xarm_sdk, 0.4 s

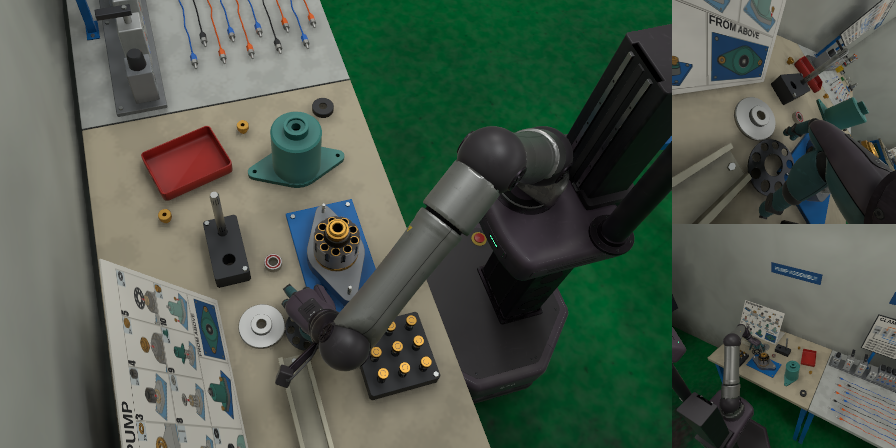R 572 169 883, -16 -10 -98, 37 -93 3, 96, tips 15 -12 123, 24 106 124, 6 107 125, -10 40 66, -21 39 60. Base. Camera 686 576 2022, -17 -46 -87, -96 28 4
arm.set_servo_cartesian([571.5, 168.9, 883.2, 178.3, 10.5, 21.7])
arm.set_gripper_position(850)
arm.move_thumb(15.0, -12.2, 123.0)
arm.move_index(23.6, 105.6, 124.4)
arm.move_middle(6.3, 106.5, 125.3)
arm.move_ring(-9.8, 40.4, 66.2)
arm.move_little(-21.2, 39.1, 59.6)
base.move(0.0, 0.0, 0.0)

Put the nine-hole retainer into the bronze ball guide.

arm.set_servo_cartesian([571.7, 169.1, 866.5, 178.2, 10.5, 21.7])
arm.move_thumb(15.0, -11.8, 123.3)
arm.move_index(23.6, 105.0, 124.2)
arm.move_middle(6.2, 106.7, 124.8)
arm.move_ring(-9.9, 40.5, 66.5)
arm.move_little(-21.0, 39.1, 59.7)
base.move(0.0, 0.1, 0.0)
